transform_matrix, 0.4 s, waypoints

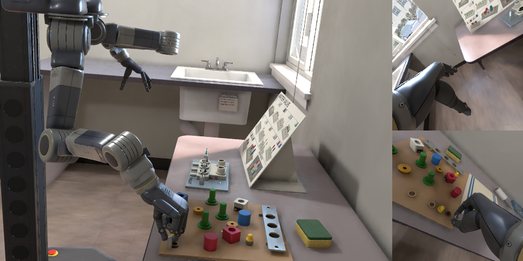R 370 -542 46, 0 0 -100, 98 -19 0, 0, tips 15 36 124, 16 58 125, 6 44 68, -10 40 60, -21 40 54. L 244 437 206, 0 0 -100, -100 0 0, 96, tips 15 12 123, 21 -106 124, 4 -106 125, -13 -107 122, -28 -104 102. Base. Camera 305 -1387 556, 12 95 -28, 99 -10 8
right matrix: 0.188 0.982 0.003 0.370 0.982 -0.188 0.000 -0.542 0.001 0.003 -1.000 0.046; gripper: 0.000; thumb: 0.015 0.036 0.124; index: 0.016 0.058 0.125; middle: 0.006 0.044 0.068; ring: -0.010 0.040 0.060; little: -0.021 0.040 0.054
left matrix: 0.000 -1.000 -0.002 0.244 -1.000 0.000 0.001 0.437 -0.001 0.002 -1.000 0.206; gripper: 0.096; thumb: 0.015 0.012 0.123; index: 0.021 -0.106 0.124; middle: 0.004 -0.106 0.125; ring: -0.013 -0.107 0.122; little: -0.028 -0.104 0.102
base: 0.000 0.000 0.000

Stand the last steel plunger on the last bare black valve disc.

right matrix: 0.161 0.987 0.003 0.380 0.987 -0.161 -0.002 -0.516 -0.001 0.004 -1.000 0.105; thumb: 0.016 0.043 0.122; index: 0.017 0.051 0.123; middle: 0.006 0.044 0.065; ring: -0.010 0.041 0.058; little: -0.021 0.041 0.052
